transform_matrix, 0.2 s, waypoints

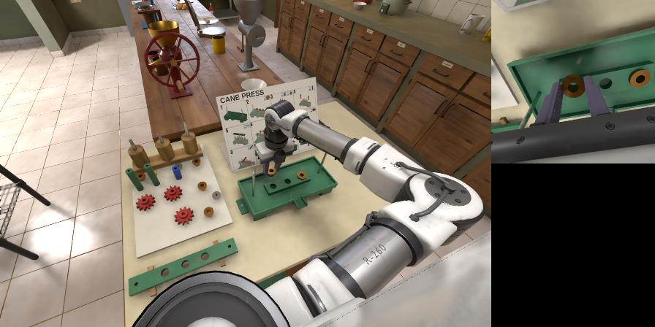R 642 -285 120, 1 1 -100, 1 -100 -1, 32. Base. Head -22 49. Camera 242 -29 680, 61 -25 -75, -37 -93 0
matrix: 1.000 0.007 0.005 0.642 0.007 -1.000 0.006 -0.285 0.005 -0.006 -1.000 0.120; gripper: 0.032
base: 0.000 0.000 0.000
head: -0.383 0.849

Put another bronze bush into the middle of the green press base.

matrix: 1.000 0.006 0.004 0.617 0.006 -1.000 0.003 -0.326 0.004 -0.003 -1.000 0.110; gripper: 0.000
